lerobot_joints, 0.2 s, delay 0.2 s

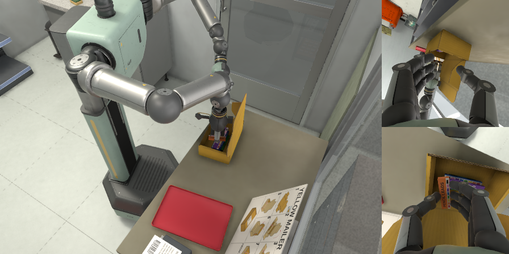R joints 99 24 -112 99 -71 5 65, 520 -107 953, 0 0 -100, -15 99 0, 16, tips 0 -18 144, 23 16 147, 0 16 146, -23 16 146. L joints 87 70 -121 115 -11 20 -21, 478 155 970, 21 -83 -52, 92 34 -17, 45, tips 0 32 145, 23 -30 146, 0 -30 146, -23 -30 147. Torso joints 800. Base. Camera 645 -867 1934, -20 61 -77, 96 28 -3
{"right_j1.pos": 98.7, "right_j2.pos": 24.2, "right_j3.pos": -111.6, "right_j4.pos": 98.5, "right_j5.pos": -70.6, "right_j6.pos": 5.2, "right_j7.pos": 64.9, "right_grip.pos": 13, "right_thumb_x.pos": 0.0, "right_thumb_y.pos": -17.8, "right_thumb_z.pos": 144.3, "right_index_x.pos": 23.0, "right_index_y.pos": 16.1, "right_index_z.pos": 146.6, "right_middle_x.pos": 0.0, "right_middle_y.pos": 16.1, "right_middle_z.pos": 146.5, "right_ring_x.pos": -23.0, "right_ring_y.pos": 16.2, "right_ring_z.pos": 146.5, "left_j1.pos": 86.7, "left_j2.pos": 70.5, "left_j3.pos": -120.9, "left_j4.pos": 114.5, "left_j5.pos": -10.8, "left_j6.pos": 20.5, "left_j7.pos": -21.3, "left_grip.pos": 35, "left_thumb_x.pos": 0.0, "left_thumb_y.pos": 31.9, "left_thumb_z.pos": 144.6, "left_index_x.pos": 23.0, "left_index_y.pos": -30.0, "left_index_z.pos": 146.3, "left_middle_x.pos": 0.0, "left_middle_y.pos": -30.5, "left_middle_z.pos": 146.4, "left_ring_x.pos": -23.0, "left_ring_y.pos": -30.4, "left_ring_z.pos": 146.7, "t1.pos": 800.3, "forward.pos": 0.0, "left.pos": 0.0, "turn_left.pos": 0.0}

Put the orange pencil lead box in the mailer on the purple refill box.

{"right_j1.pos": 97.5, "right_j2.pos": 15.5, "right_j3.pos": -112.4, "right_j4.pos": 92.0, "right_j5.pos": -68.9, "right_j6.pos": 6.3, "right_j7.pos": 82.6, "right_grip.pos": 1, "right_thumb_x.pos": 0.0, "right_thumb_y.pos": -2.4, "right_thumb_z.pos": 138.5, "right_index_x.pos": 23.0, "right_index_y.pos": 7.5, "right_index_z.pos": 143.8, "right_middle_x.pos": 0.0, "right_middle_y.pos": 7.5, "right_middle_z.pos": 143.7, "right_ring_x.pos": -23.0, "right_ring_y.pos": 7.5, "right_ring_z.pos": 143.7, "left_j1.pos": 86.7, "left_j2.pos": 70.5, "left_j3.pos": -120.9, "left_j4.pos": 114.6, "left_j5.pos": -10.8, "left_j6.pos": 20.5, "left_j7.pos": -21.2, "left_grip.pos": 35, "left_thumb_x.pos": 0.0, "left_thumb_y.pos": 31.4, "left_thumb_z.pos": 144.8, "left_index_x.pos": 23.0, "left_index_y.pos": -30.3, "left_index_z.pos": 146.4, "left_middle_x.pos": 0.0, "left_middle_y.pos": -30.0, "left_middle_z.pos": 146.4, "left_ring_x.pos": -23.0, "left_ring_y.pos": -30.9, "left_ring_z.pos": 146.6, "t1.pos": 800.1, "forward.pos": 0.0, "left.pos": 0.1, "turn_left.pos": 0.0}
